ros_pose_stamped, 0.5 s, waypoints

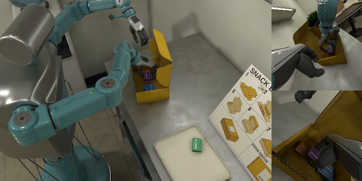R 544 169 888, -1 0 -100, 100 1 -1, 37, tips 16 20 124, 21 72 125, 4 72 125. L 529 316 992, 9 -15 -99, -53 83 -17, 35, tips 15 -22 124, 21 -72 125, 4 -72 126. Base. Camera 446 -764 1788, 2 68 -73, 99 -12 -8
right_pose: {position: {x: 0.5441, y: 0.1689, z: 0.8876}, orientation: {x: -0.705, y: -0.709, z: 0.003, w: 0.001}}
right_gripper: {position: 0.0371}
right_thumb: {thumb_x: 0.0163, thumb_y: 0.0198, thumb_z: 0.1242}
right_index: {index_x: 0.0214, index_y: 0.0719, index_z: 0.1252}
right_middle: {middle_x: 0.0038, middle_y: 0.0718, middle_z: 0.1253}
left_pose: {position: {x: 0.5293, y: 0.3155, z: 0.9923}, orientation: {x: -0.277, y: 0.957, z: -0.083, w: 0.021}}
left_gripper: {position: 0.0352}
left_thumb: {thumb_x: 0.0150, thumb_y: -0.0218, thumb_z: 0.1243}
left_index: {index_x: 0.0208, index_y: -0.0718, index_z: 0.1252}
left_middle: {middle_x: 0.0041, middle_y: -0.0721, middle_z: 0.1256}
base: {forward: 0.0000, left: 0.0000, turn_left: 0.000}

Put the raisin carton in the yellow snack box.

right_pose: {position: {x: 0.5452, y: 0.1677, z: 0.8879}, orientation: {x: -0.705, y: -0.709, z: 0.001, w: 0.001}}
right_gripper: {position: 0.0360}
right_thumb: {thumb_x: 0.0163, thumb_y: 0.0187, thumb_z: 0.1242}
right_index: {index_x: 0.0212, index_y: 0.0729, index_z: 0.1252}
right_middle: {middle_x: 0.0038, middle_y: 0.0728, middle_z: 0.1253}
left_pose: {position: {x: 0.5292, y: 0.3155, z: 0.9923}, orientation: {x: -0.277, y: 0.957, z: -0.083, w: 0.021}}
left_gripper: {position: 0.0348}
left_thumb: {thumb_x: 0.0152, thumb_y: -0.0224, thumb_z: 0.1249}
left_middle: {middle_x: 0.0041, middle_y: -0.0723, middle_z: 0.1258}
base: {forward: 0.0000, left: -0.0001, turn_left: 0.000}
